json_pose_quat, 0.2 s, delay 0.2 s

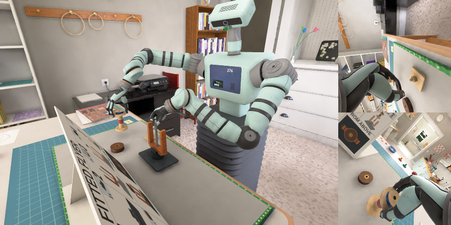R 601 -192 137, 0 0 -100, 100 -1 0, 52, tips 13 6 105, 18 70 105, 3 70 105. L 502 -82 80, 71 -1 -71, 1 100 0, 13, tips 13 -21 104, 14 -58 105, 5 -37 54. Base. Camera 851 541 426, -55 -75 -37, -80 60 -3
{"right": {"position": [0.601, -0.192, 0.137], "rotation": [0.001, -0.711, -0.703, 0.001], "gripper": 0.052, "thumb": [0.013, 0.006, 0.105], "index": [0.018, 0.070, 0.105], "middle": [0.003, 0.070, 0.105]}, "left": {"position": [0.502, -0.082, 0.080], "rotation": [0.382, 0.003, 0.924, -0.003], "gripper": 0.013, "thumb": [0.013, -0.021, 0.104], "index": [0.014, -0.058, 0.105], "middle": [0.005, -0.037, 0.054]}, "base": [0.000, 0.000, 0.000]}

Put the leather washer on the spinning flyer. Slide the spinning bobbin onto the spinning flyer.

{"right": {"position": [0.601, -0.187, 0.155], "gripper": 0.037, "thumb": [0.014, 0.021, 0.104], "index": [0.018, 0.061, 0.104], "middle": [0.003, 0.064, 0.104]}, "left": {"position": [0.504, -0.078, 0.098], "rotation": [0.382, 0.003, 0.924, -0.002], "gripper": 0.000, "thumb": [0.014, -0.036, 0.100], "index": [0.015, -0.043, 0.101], "middle": [0.005, -0.038, 0.052]}}
